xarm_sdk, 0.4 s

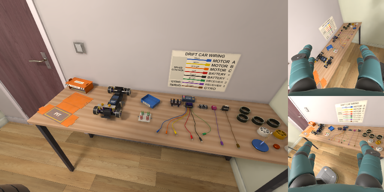R 391 -349 530, 61 61 -50, 58 -78 -23, 112, tips 19 -66 131, 19 66 131, -19 66 131, -19 -66 131. L 230 432 581, 76 -50 -41, -64 -68 -36, 112, tips 19 66 131, 19 -66 131, -19 -66 131, -19 66 131. Base. Head 23 38. Camera 130 34 677, 73 32 -61, 40 -92 0
right.set_servo_cartesian([391.0, -349.3, 529.7, -154.8, -56.5, 15.6])
right.set_gripper_position(850)
right.move_thumb(18.6, -65.8, 131.2)
right.move_index(18.6, 65.7, 131.2)
right.move_middle(-18.6, 65.7, 131.2)
right.move_ring(-18.6, -65.7, 131.2)
left.set_servo_cartesian([230.5, 432.3, 580.6, -138.4, -57.1, -80.1])
left.set_gripper_position(850)
left.move_thumb(18.6, 66.1, 131.0)
left.move_index(18.6, -66.2, 131.0)
left.move_middle(-18.6, -66.2, 131.0)
left.move_ring(-18.6, 66.2, 131.0)
base.move(0.0, 0.0, 0.0)
head.move(23.5, 37.5)

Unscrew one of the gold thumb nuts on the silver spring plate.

right.set_servo_cartesian([390.1, -350.2, 530.1, -154.9, -56.5, 15.6])
left.set_servo_cartesian([229.5, 431.3, 581.4, -138.3, -57.0, -80.2])
base.move(17.8, 33.9, 1.1)
